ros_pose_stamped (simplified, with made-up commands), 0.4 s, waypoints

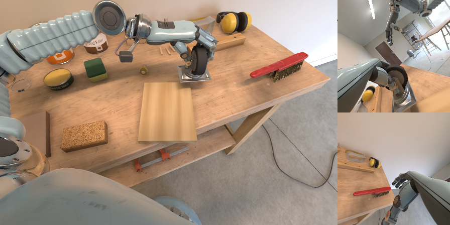R 532 -188 248, 0 0 -100, 100 0 0, 108, tips 16 23 126, 25 155 127, 7 155 127, -11 156 122, -28 156 103. L 511 102 110, 16 -27 -95, -49 82 -31, 33, tips 16 -65 127, 25 -114 128, 6 -115 127, -11 -112 122, -27 -109 106. Camera 133 28 393, 52 22 -82, 39 -92 0
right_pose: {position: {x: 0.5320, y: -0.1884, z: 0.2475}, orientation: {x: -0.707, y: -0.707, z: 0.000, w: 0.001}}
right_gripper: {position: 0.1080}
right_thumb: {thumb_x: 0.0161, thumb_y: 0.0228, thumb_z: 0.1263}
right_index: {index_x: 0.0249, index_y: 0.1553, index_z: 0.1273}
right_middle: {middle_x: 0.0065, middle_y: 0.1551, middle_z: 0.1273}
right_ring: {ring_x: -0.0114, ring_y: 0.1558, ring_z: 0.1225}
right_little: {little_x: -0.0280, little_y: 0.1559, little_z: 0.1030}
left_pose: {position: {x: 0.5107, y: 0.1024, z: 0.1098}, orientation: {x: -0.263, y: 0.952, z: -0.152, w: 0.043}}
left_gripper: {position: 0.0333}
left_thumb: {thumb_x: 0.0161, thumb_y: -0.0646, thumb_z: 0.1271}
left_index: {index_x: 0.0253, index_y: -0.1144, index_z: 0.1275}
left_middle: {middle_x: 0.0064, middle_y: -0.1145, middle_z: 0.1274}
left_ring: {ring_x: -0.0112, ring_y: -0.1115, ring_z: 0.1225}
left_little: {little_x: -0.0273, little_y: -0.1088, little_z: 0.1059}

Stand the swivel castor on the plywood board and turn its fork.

right_pose: {position: {x: 0.5317, y: -0.1883, z: 0.2478}, orientation: {x: -0.707, y: -0.707, z: 0.000, w: 0.000}}
left_pose: {position: {x: 0.4173, y: 0.1296, z: 0.1079}, orientation: {x: -0.140, y: 0.978, z: -0.154, w: 0.018}}
left_gripper: {position: 0.0190}
left_thumb: {thumb_x: 0.0171, thumb_y: -0.0836, thumb_z: 0.1235}
left_index: {index_x: 0.0237, index_y: -0.0989, index_z: 0.1245}
left_middle: {middle_x: 0.0063, middle_y: -0.1043, middle_z: 0.1252}
left_ring: {ring_x: -0.0111, ring_y: -0.1089, ring_z: 0.1224}
left_little: {little_x: -0.0273, little_y: -0.1086, little_z: 0.1059}
